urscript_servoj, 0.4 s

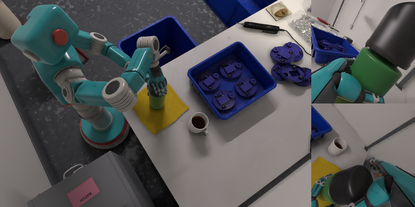R joints -32 134 44 103 98 -109 139, 328 -264 261, 1 0 -100, -18 -98 0, 63, tips 10 -23 72, 14 85 72, 3 85 73, -8 86 71, -20 81 57. L joints 54 -11 -76 64 87 -3 44, 321 -260 151, -33 -94 -7, -94 33 0, 63, tips 10 6 81, 15 -72 81, 3 -70 82, -7 -71 80, -18 -69 67. Torso joints 304. Camera 133 -542 1021, 17 26 -95, 84 -54 0
servoj([-0.5532, 2.3332, 0.7721, 1.8063, 1.7040, -1.8952, 2.4239]) # right
rq_move(0) # right
set_thumb([0.010, -0.023, 0.072]) # right
set_index([0.014, 0.085, 0.072]) # right
set_middle([0.003, 0.085, 0.073]) # right
set_ring([-0.008, 0.086, 0.071]) # right
set_little([-0.020, 0.081, 0.057]) # right
servoj([0.9511, -0.1923, -1.3231, 1.1204, 1.5250, -0.0609, 0.7663]) # left
rq_move(0) # left
set_thumb([0.010, 0.006, 0.081]) # left
set_index([0.015, -0.072, 0.081]) # left
set_middle([0.003, -0.070, 0.082]) # left
set_ring([-0.007, -0.071, 0.080]) # left
set_little([-0.018, -0.069, 0.067]) # left
set_torso([0.304])

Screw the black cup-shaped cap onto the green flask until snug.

servoj([-0.3299, 2.0593, 0.6999, 2.1178, 1.4124, -1.6027, 1.7256]) # right
set_middle([0.003, 0.085, 0.072]) # right
set_ring([-0.008, 0.086, 0.070]) # right
set_little([-0.020, 0.082, 0.055]) # right
servoj([0.9487, -0.1925, -1.3232, 1.1210, 1.5293, -0.0597, 0.7615]) # left
rq_move(44) # left
set_thumb([0.011, -0.044, 0.069]) # left
set_index([0.014, -0.034, 0.082]) # left
set_middle([0.003, -0.052, 0.082]) # left
set_ring([-0.008, -0.059, 0.082]) # left
set_little([-0.019, -0.067, 0.068]) # left
